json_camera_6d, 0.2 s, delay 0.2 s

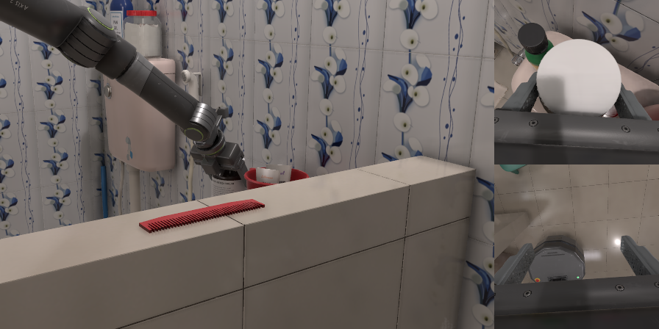R -533 191 128, -2 97 26, -82 13 -56, 110. L -41 34 1361, 30 60 74, 87 14 -47, 85. Camera 1244, 1 -97 -26
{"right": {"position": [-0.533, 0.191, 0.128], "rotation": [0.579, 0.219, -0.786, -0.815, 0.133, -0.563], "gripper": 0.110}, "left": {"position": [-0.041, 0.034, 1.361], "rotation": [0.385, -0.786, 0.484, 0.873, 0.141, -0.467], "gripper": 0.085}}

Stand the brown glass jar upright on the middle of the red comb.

{"right": {"position": [-0.535, 0.191, 0.128], "rotation": [0.579, 0.218, -0.786, -0.815, 0.136, -0.563], "gripper": 0.110}, "left": {"position": [-0.080, 0.027, 1.296], "rotation": [0.402, -0.787, 0.468, 0.857, 0.144, -0.495], "gripper": 0.072}}
